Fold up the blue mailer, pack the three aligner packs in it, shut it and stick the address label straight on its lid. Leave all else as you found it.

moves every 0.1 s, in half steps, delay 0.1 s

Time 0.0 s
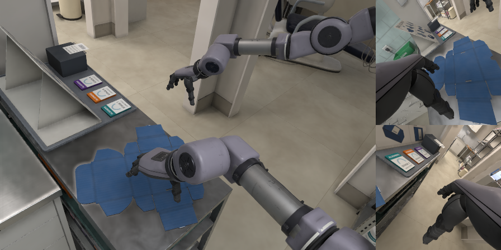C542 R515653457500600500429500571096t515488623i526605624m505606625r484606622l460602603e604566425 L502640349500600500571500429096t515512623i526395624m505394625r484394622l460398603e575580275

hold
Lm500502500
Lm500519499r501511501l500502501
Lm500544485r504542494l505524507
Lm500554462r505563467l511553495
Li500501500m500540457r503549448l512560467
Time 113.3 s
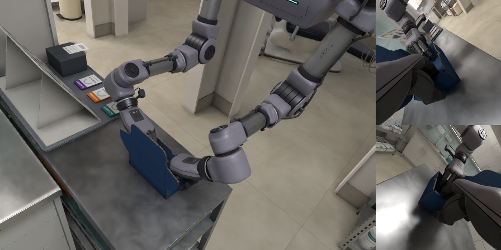C542 R487665395507595469569473433015t514540622i523570625m505570625r488543556l472540551e526613475 L515666369478597493572512432026t515474624i522433625m505433625r489461565l473462559e591613415

hold
R506498499505500504500t502512495i500494499m500494498
R507496498510500510500t500499500i500501500m500500501
R507494498512500511500m500501500
R506496499512500511500
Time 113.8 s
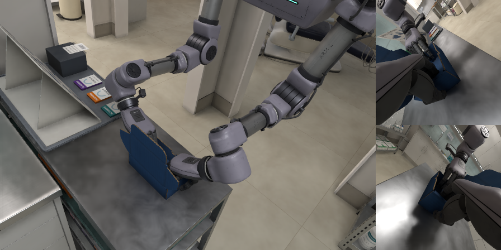C542 R488665395504596472570477432017t514538623i522569625m505569625r488543556l472540551e528613473 L515666369478597493572512432026t515474624i522433625m505433625r489460565l473462559e591613415

Rt500502499i500501500m500501499 Lr500500508
Rt500502499i500501500m500501500
Rm500501500
R500500503t501504499
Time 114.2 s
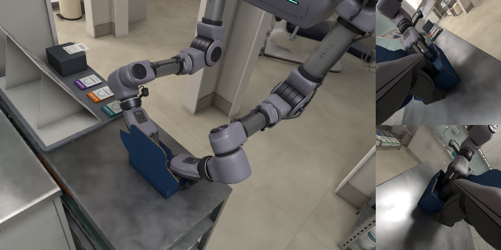C542 R488664395499597476570484431023t514535623i523572625m505572625r488543556l472540551e531613470 L515666369478597493572512432026t515474624i522433625m505433625r489460565l473462559e591613415

Lt501492499
Rt501505499
Rt501497500i500501500m500499500r500497510l501498508
R500500503502500501500t501496501m500496500 Lr500500507
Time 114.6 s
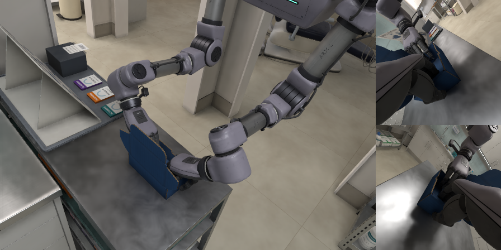C542 R488664395499597476571484431023t514535624i523573625m505573625r488543556l472540551e531613470 L515666369478597493572512432026t515474625i522433625m505433625r489461566l473462559e591613415

Rt501498500m500501500
Rt501510497i500494499m500495498r500500501l500500501
R499502504498500499500t502522492i499489498m500490496r500500497l500500498 Lt501493498
R499502504497500498500t503528488i499485497m500485495
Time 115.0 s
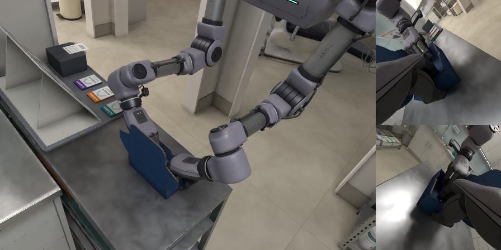C542 R488664395499597477571485431022t515535623i523572625m505571624r489540565l473538559e531612470 L515666369478597493572512432026t515473625i522433625m505433625r489461566l473462559e591613415

R502500504495500494500m500489497r500500497l500500498
R502500504493500492500r500500497l500500498
R500500503492500491500l500500498
R500500503492500491500i499489497m500489496r500500497l500500498
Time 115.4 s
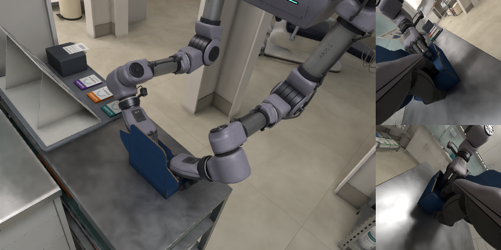C542 R488664395502596473570479432015t515539622i522568624m505568624r489540561l473538556e529613472 L515666369478597493572512432026t515474624i522433625m505433625r489461565l473462559e591613415

R500500503493500490500t504523490r500501497l500500498
R503500502493500492500
Rr500501498l500501498
R504500501
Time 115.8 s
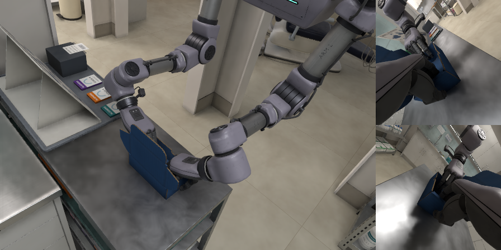C542 R488664395507595468569473433013t515540622i522567624m505567624r488541558l473538553e526613475 L515666369478597493572512432026t515474624i522433625m505433625r489461565l473462559e591613415

hold
Rr500502499l500501499 Lr500499507
hold
hold
